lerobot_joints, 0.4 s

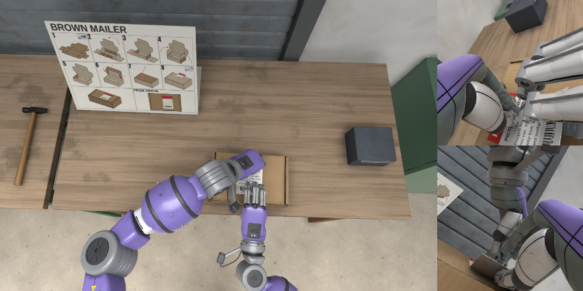R joints 56 22 -56 107 -52 -51 78, 594 5 954, 86 13 -50, 50 8 87, 24, tips 15 24 125, 21 63 126, 4 63 125, -12 63 122. L joints 98 22 -65 74 64 -58 5, 652 12 935, 6 -5 -100, -75 66 -8, 0, tips 14 -44 123, 21 -51 126, 4 -50 125, -12 -50 122. Torso joints 411. Base. Camera 451 60 1784, 29 7 -95, 24 -97 0
{"right_j1.pos": 55.7, "right_j2.pos": 21.5, "right_j3.pos": -56.3, "right_j4.pos": 107.3, "right_j5.pos": -52.1, "right_j6.pos": -51.4, "right_j7.pos": 78.0, "right_grip.pos": 25, "right_thumb_x.pos": 14.8, "right_thumb_y.pos": 23.7, "right_thumb_z.pos": 125.2, "right_index_x.pos": 21.3, "right_index_y.pos": 63.0, "right_index_z.pos": 125.7, "right_middle_x.pos": 3.9, "right_middle_y.pos": 63.2, "right_middle_z.pos": 125.3, "right_ring_x.pos": -12.3, "right_ring_y.pos": 63.2, "right_ring_z.pos": 121.7, "left_j1.pos": 97.5, "left_j2.pos": 22.4, "left_j3.pos": -65.4, "left_j4.pos": 74.0, "left_j5.pos": 63.9, "left_j6.pos": -58.5, "left_j7.pos": 4.8, "left_grip.pos": 0, "left_thumb_x.pos": 14.1, "left_thumb_y.pos": -43.6, "left_thumb_z.pos": 123.1, "left_index_x.pos": 21.2, "left_index_y.pos": -51.3, "left_index_z.pos": 125.8, "left_middle_x.pos": 4.2, "left_middle_y.pos": -49.6, "left_middle_z.pos": 124.8, "left_ring_x.pos": -12.1, "left_ring_y.pos": -50.4, "left_ring_z.pos": 121.8, "t1.pos": 411.4, "forward.pos": 0.0, "left.pos": 0.0, "turn_left.pos": 0.0}

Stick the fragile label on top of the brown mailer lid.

{"right_j1.pos": 52.8, "right_j2.pos": 23.0, "right_j3.pos": -56.4, "right_j4.pos": 112.3, "right_j5.pos": -52.7, "right_j6.pos": -53.4, "right_j7.pos": 76.3, "right_grip.pos": 8, "right_thumb_x.pos": 15.4, "right_thumb_y.pos": 31.8, "right_thumb_z.pos": 123.4, "right_index_x.pos": 21.4, "right_index_y.pos": 62.9, "right_index_z.pos": 125.8, "right_middle_x.pos": 4.0, "right_middle_y.pos": 62.7, "right_middle_z.pos": 125.3, "right_ring_x.pos": -12.3, "right_ring_y.pos": 63.4, "right_ring_z.pos": 121.8, "left_j1.pos": 97.1, "left_j2.pos": 22.4, "left_j3.pos": -65.6, "left_j4.pos": 73.8, "left_j5.pos": 63.8, "left_j6.pos": -58.4, "left_j7.pos": 4.7, "left_grip.pos": 1, "left_thumb_x.pos": 15.8, "left_thumb_y.pos": -48.9, "left_thumb_z.pos": 121.7, "left_index_x.pos": 21.0, "left_index_y.pos": -45.7, "left_index_z.pos": 123.8, "left_middle_x.pos": 4.6, "left_middle_y.pos": -47.7, "left_middle_z.pos": 124.2, "left_ring_x.pos": -13.1, "left_ring_y.pos": -51.2, "left_ring_z.pos": 121.8, "t1.pos": 411.2, "forward.pos": 0.0, "left.pos": 0.0, "turn_left.pos": 0.0}
